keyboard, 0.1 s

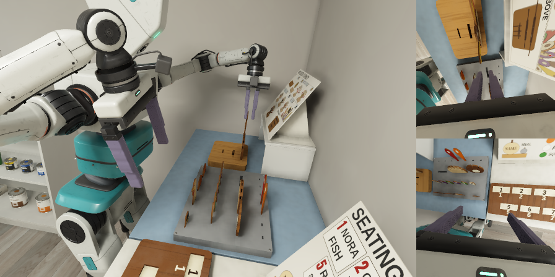R -107 250 468, 22 95 21, -20 25 -95, 128. L 194 300 986, -4 97 -24, 98 0 -17, 18. Base. Camera 531, 3 39 92, 100 -7 0

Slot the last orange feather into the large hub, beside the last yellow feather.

L> s23
